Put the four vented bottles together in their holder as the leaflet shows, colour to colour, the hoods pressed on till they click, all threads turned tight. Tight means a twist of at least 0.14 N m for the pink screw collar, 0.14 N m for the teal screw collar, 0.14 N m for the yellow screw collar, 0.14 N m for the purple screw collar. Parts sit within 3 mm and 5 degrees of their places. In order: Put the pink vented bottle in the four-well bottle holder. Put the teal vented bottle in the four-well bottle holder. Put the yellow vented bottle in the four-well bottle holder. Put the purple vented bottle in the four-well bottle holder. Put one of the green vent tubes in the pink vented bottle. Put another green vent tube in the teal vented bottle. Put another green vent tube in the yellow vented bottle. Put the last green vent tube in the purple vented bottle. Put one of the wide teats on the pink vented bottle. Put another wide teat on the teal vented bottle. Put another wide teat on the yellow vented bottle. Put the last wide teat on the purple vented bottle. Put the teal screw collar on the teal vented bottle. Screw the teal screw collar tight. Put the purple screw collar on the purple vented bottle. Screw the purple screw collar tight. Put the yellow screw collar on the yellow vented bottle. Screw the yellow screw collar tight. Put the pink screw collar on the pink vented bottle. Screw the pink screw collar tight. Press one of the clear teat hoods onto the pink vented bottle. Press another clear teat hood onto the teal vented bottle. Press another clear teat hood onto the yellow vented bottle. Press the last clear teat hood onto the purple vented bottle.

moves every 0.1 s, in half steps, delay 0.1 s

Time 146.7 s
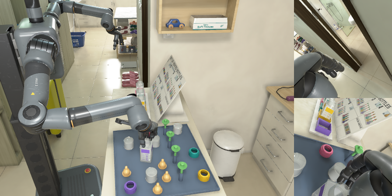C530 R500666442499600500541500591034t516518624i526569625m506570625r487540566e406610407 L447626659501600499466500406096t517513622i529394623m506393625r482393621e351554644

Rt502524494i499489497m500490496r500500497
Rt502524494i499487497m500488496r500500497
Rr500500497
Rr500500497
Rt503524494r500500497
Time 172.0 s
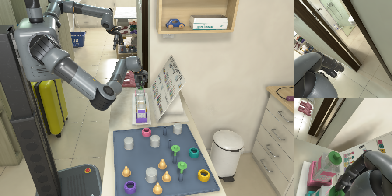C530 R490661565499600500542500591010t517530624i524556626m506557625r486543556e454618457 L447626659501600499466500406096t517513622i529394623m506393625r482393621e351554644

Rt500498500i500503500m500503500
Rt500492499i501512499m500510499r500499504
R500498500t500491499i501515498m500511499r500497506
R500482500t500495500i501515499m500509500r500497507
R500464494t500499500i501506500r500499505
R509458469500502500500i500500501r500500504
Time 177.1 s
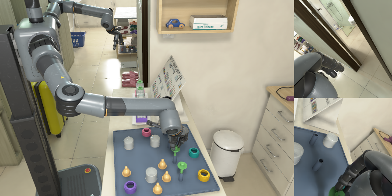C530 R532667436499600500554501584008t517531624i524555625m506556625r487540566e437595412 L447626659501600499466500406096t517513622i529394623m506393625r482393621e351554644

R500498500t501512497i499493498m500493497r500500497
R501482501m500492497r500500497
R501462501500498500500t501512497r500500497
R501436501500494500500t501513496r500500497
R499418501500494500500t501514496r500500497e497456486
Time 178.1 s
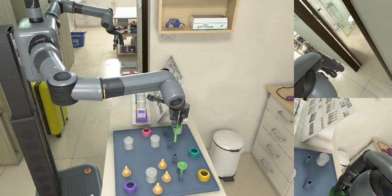C530 R532639444500600499548501588006t517532624i524554625m506555625r487541558e436582408 L447626659501600499466500406096t517513622i529394623m506393625r482393621e351554644

R487486602501492501500r500501499
R484490602501492499500m500491495r500501499
R478494601500492500500e515504510
R476496599500492500500e517504512
R473496601501492499500
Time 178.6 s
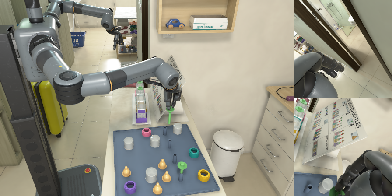C530 R527636471499600499541501591006t517532624i524554625m506555625r486543556e439582411 L447626659501600499466500406096t517513622i529394623m506393625r482393621e351554644

R470496598501494499500
R469494597500494500500
R464496596501492501500
R460496594501492501500
R459496593500492500500
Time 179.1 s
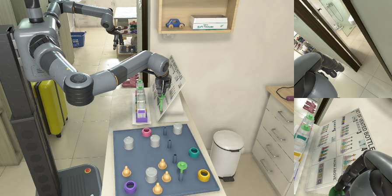C530 R518635499499600499535502594006t517532624i524554625m506555625r486543556e445586416 L447626659501600499466500406096t517513622i529394623m506393625r482393621e351554644

R456496593501492499500
R450496592501494499500
R449496588500494500500
R447498587500492500500
R446500585501492499500
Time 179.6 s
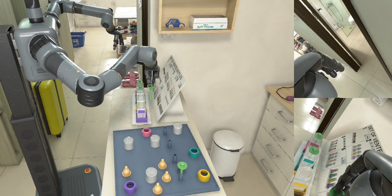C530 R505634524499600498528502596006t517532624i524554625m506555625r486543556e452593425 L447626659501600499466500406096t517513622i529394623m506393625r482393621e351554644

R448502578503494500500
R454506567500494500500
R464512546500496500500
R477514528
R490510513501498501500
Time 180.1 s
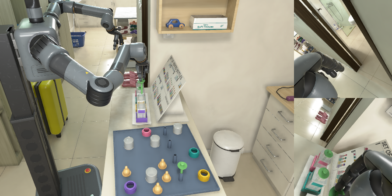C530 R492636542500600498523502597006t517532624i524554625m506555625r486543556e457599435 L447626659501600499466500406096t517513622i529394623m506393625r482393621e351554644

hold
hold
hold
R499508499499500499500
R499520499
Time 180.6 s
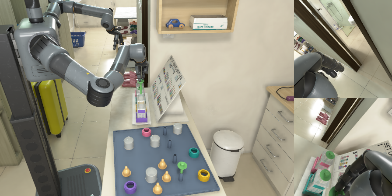C530 R492637542499600499523501597006t517532624i524554625m506555625r486543556e457600436 L447626659501600499466500406096t517513622i529394623m506393625r482393621e351554644

R497536500
R500548500
R500554500
R500556500e493514501
R500552500
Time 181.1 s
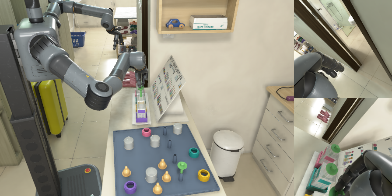C530 R492649542499600498523502597006t517532624i524554625m506555625r486543556e455604436 L447626659501600499466500406096t517513622i529394623m506393625r482393621e351554644

R500542500500500500500
R499534499
R499526499
R500520500
R500514500
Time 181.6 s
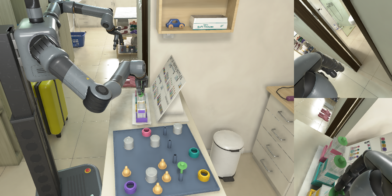C530 R491659542499600498523502597006t517532624i524554625m506555625r486543556e454607437 L447626659501600499466500406096t517513622i529394623m506393625r482393621e351554644

R500510500
R500506500
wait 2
Rt501508498i500496499m500495498
R500500500t500499500i500499500m500499500
Ri500501500m500501500
Rt500499500i500502500m500502500
Rt500499500i500503500m500503500
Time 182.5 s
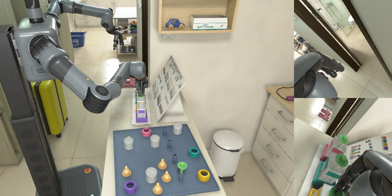C530 R491661542499600498523502597010t517529624i524555625m506556625r486543556e453608437 L447626659501600499466500406096t517513622i529394623m506393625r482393621e351554644

Rt500498500i500503500m500503500
Rt500492499i501513499m500511499r500499504
R501498499t500491500i502516499m500512500r500498506
R501482499500502500500t500495500i501516499r500498507
R503464494500506500500t499500500i500505500m500504500r500499505
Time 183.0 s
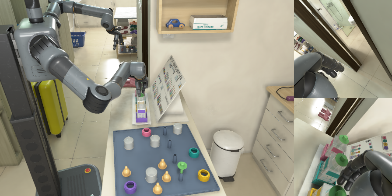C530 R492660542499600498523502597030t517522624i526569624m506568625r487541561e453608437 L447626659501600499466500406096t517513622i529394623m506393625r482393621e351554644

R517458472500508500500t500502500i500499501r500500504
R534464443500510500500
R545476423500512500500
R551490409500514500500r500500501
R551498406500514500500
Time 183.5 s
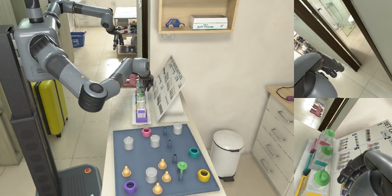C530 R500651529499600498532502595031t517523624i526571625m506571624r487540566e452602429 L447626659501600499466499406096t517513622i529394623m506393625r482393621e351554644

R548504406500514500500
R547506405500514500500
R546506403500516500500
R543506403500514500500
R541506402499514499500
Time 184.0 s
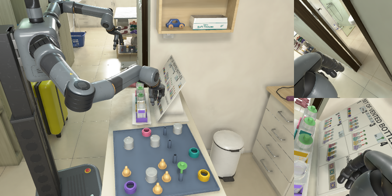C530 R513652502499600499545501589031t517523624i526571625m506571624r487540567e444593417 L447626659501600499466499406096t517513622i529394623m506393625r482393621e351554644

R539506402499514499500
R537506400500514500500
R536506399500514500500
R534506397499514501500e486472486
R530506399499514501500
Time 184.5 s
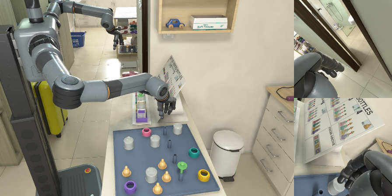C530 R524654474500600499556501583031t517523624i526571625m506571624r487540567e438586410 L447626659501600499466500406096t517513622i529394623m506393625r482393621e351554644

R527504399500514500500
R525506396500516500500
R523506397500516500500
R522506396499514499500
R520506394499514499500
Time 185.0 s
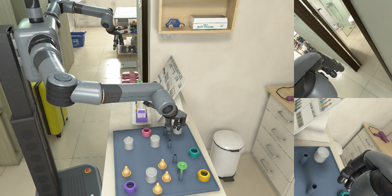C530 R531655446499600500568501574031t517523624i526571625m506571624r487540567e434582407 L447626659501600499466500406096t517513622i529394623m506393625r482393621e351554644

R517508394500514500500
R515510397499514501500
R512512405499514501500
R510514415500512500500
R507518441500508500500
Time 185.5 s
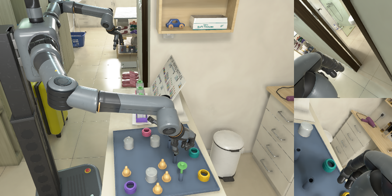C530 R536658418499600500577501564031t517523624i526571625m506571624r487540567e434585408 L447626659501600499466500406096t517513622i529394623m506393625r482393621e351554644

R502518465499506499500
R502510484
hold
hold
hold
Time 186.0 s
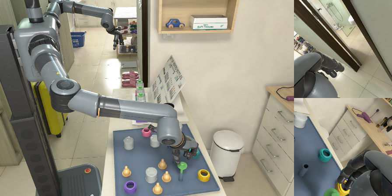C530 R536661411500600500579500561031t517523624i526571625m506571624r487540567e435589409 L447626659501600499466500406096t517513622i529394623m506393625r482393621e351554644

R500512500t500503500i500496500m500497500e506502503
R500524500t500505500i499494500m500495500e508508506
R500528503t500505500i499494500
R499524501t500505500i499494500m500495500
R500512500499500501500t500504500i499494500m500495500
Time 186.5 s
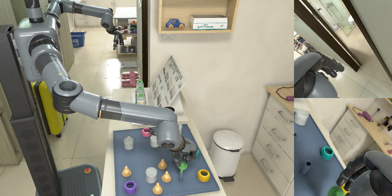C530 R536666411500600500579500561021t517528624i525565625m506566624r487540567e436590410 L447626659501600499466500406096t517513622i529394623m506393625r482393621e351554644

Rt500504500i499494500m500495500
Rt500505500i499494500m500495500
Rt500505500i499493500m500495500
Rt500500499i499493499m500495500
Rt500506498i500496498m500498499r500500499
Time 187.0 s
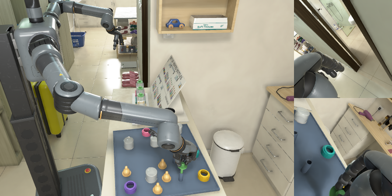C530 R536666411499600499579501561009t517532624i524556626m506559625r487540567e437591411 L447626659501600499466500406096t517513622i529394623m506393625r482393621e351554644

Rt501513496i500496498m500497498r500500497
Rt502519494i500495497m500495497
Ri499493497m500494497r500500497
Rt502516495i499492497m500492496r500500497
Rr500500497
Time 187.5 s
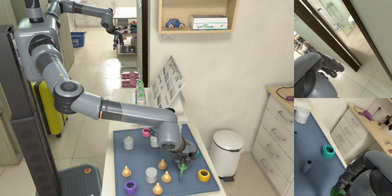C530 R536667411499600499579501561006t517535623i524556625m506559625r487540563e437591411 L447626659501600499466500406096t517513622i529394623m506393625r482393621e351554644

Rr500500497
R499498499
R499482499500496500500r500501497
R499460499500490500500
R499436499500484500500
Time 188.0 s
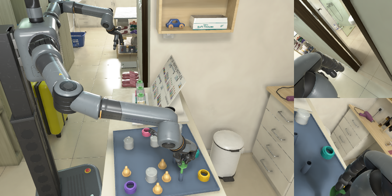C530 R536664411499600499577501563006t517535623i524556625m506559624r487541559e437591411 L447626659501600499466500406096t517513622i529394623m506393625r482393621e351554644

R500416500500480500500r500501498
R500404506500478500500
R498404516501476501500
R493430548501474501500e503466497
R490456582500474500500
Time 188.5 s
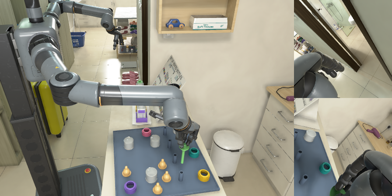C530 R536641414500600500563500578006t517535623i524556625m506559624r486542556e437582409 L447626659501600499466500406096t517513622i529394623m506393625r482393621e351554644

R485476600499474501500
R483486603501474501500
R480492600501476501500
R477494603501476501500
R473496601501474501500
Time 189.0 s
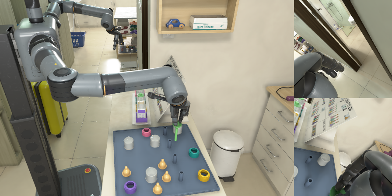C530 R531635441499600498542502591006t517535623i524556625m506559624r486542556e437579408 L447626659501600499466500406096t517513622i529394623m506393625r482393621e351554644

R471496600501474499500e508504506
R467496598501476499500e513502507
R464494598501476501500e515506510
R461494598501474501500
R460494597500474500500
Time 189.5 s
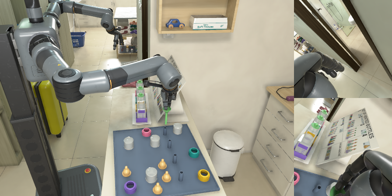C530 R522634469499600499519501598006t517535623i524556625m506559624r486542556e439580410 L447626659501600499466500406096t517513622i529394623m506393625r482393621e351554644

R456496593500474500500
R453496592503476500500
R450496592503476500500
R449496588500474500500
R446498588500474500500
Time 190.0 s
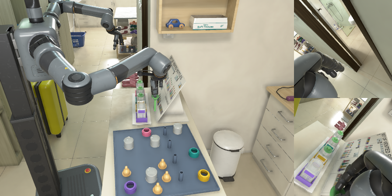C530 R509633495500600499495501600006t517535623i524556625m506559624r486542556e445585415 L447626659501600499466500406096t517513622i529394623m506393625r482393621e351554644

R445500587501476501500e526514527
R445502578501478501500e524514527
R451506567501480499500
R465510547503484500500
R477514528501490501500
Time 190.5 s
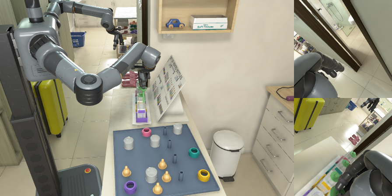C530 R495634516500600499473501596006t517535623i524556625m506559624r486542556e451590423 L447626659501600499466500406096t517513622i529394623m506393625r482393621e351554644

R490510513
R497504503
hold
hold
R497508500501500499500t503515495r500501500
R496522501
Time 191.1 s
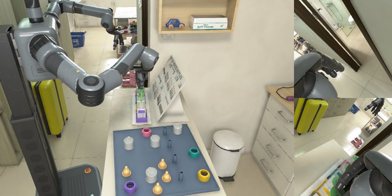C530 R493636518499600499471500596006t517535623i524556625m506559624r486542556e452592425 L447626659501600499466500406096t517513622i529394623m506393625r482393621e351554644

R497538500
R499548499
R501556499
R500556500
R500550500
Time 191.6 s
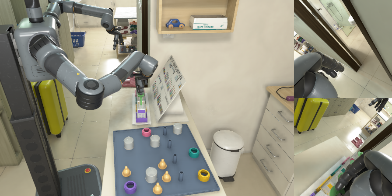C530 R492647518500600500471500596006t517534623i524556625m506559624r486543556e451597425 L447626659501600499466500406096t517513622i529394623m506393625r482393621e351554644

R500544500
R500534500
R497526500
R499518499
R500514500
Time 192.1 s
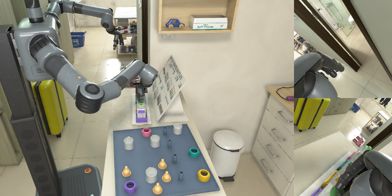C530 R492658518500600500471500596006t517534623i524556625m506559624r486543556e449601426 L447626659501600499466500406096t517513622i529394623m506393625r482393621e351554644

R500510500
R500506500
hold
R500502500
hold
hold
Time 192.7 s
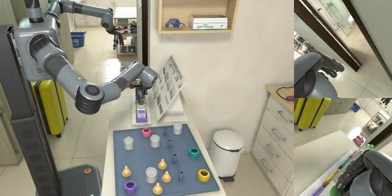C530 R492661518500600500470500596006t517534623i524556625m506558624r486543556e449602427 L447626659501600499466500406096t517513622i529394623m506393625r482393621e351554644

R500500500t501508498i500496499m500496499
Rt500499500i500499500m500499500
Ri500501500m500501500
R500500500t500499500i500502500m500502500
Rt500499500i500503500m500503500
Rt500498500i500503500m500503500
Rt500492500i501512500m500509500r500498504
R500496500t500492500i501515499r500497506
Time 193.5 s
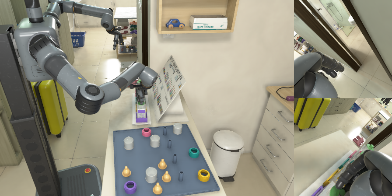C530 R492660518500600500470500596014t517531624i525559625m506563625r486543556e449602427 L447626659501600499466500406096t517513622i529394623m506393625r482393621e351554644

R500482500500504500500i501511499r500498507
R501468496500510500500i500503500r500499506
R508466470500516500500r500500504
R515474441500520500500i500498500
R521490421500522500500r500500501e466462450
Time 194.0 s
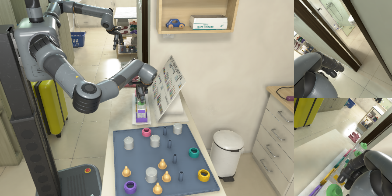C530 R494654514500600500479500598030t517524624i526571625m506570625r487540566e448599423 L447626659501600499466499406096t517513622i529394623m506393625r482393621e351554644

R524506410500524500500i500499500r500500501e463462453
R526516406500526500500e461464457
R526520409500526500500
R526522409499526501500
R526524409499526501500
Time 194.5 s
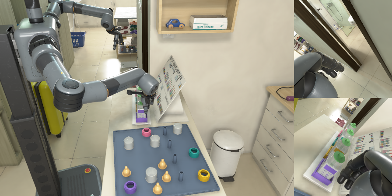C530 R501657489500600500504500600030t517523624i526570625m506570625r487540567e438589411 L447626659501600499466499406096t517513622i529394623m506393625r482393621e351554644

R526524409500526500500
R526522409500526500500
R526522409500526500500
R527524410500526500500e485482490
R526524409499526501500e487488493
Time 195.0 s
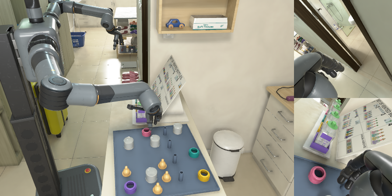C530 R508663464500600500528500596030t517523624i526570625m506570625r487540567e430584405 L447626659501600499466500406096t517513622i529394623m506393625r482393621e351554644

R526524409497526500500
R524526410499526499500
R526526411500526500500
R523528420500524500500
R520528431499520499500
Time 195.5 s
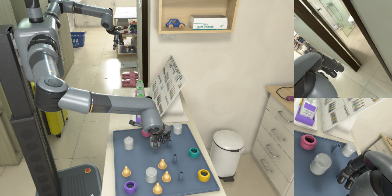C530 R515670439499600500551500586030t517523624i526570625m506570625r487540567e427584404 L447626659501600499466500406096t517513622i529394623m506393625r482393621e351554644

R515526452497516500500
R509520472499510501500
R504512487500506500500
R500504497
hold
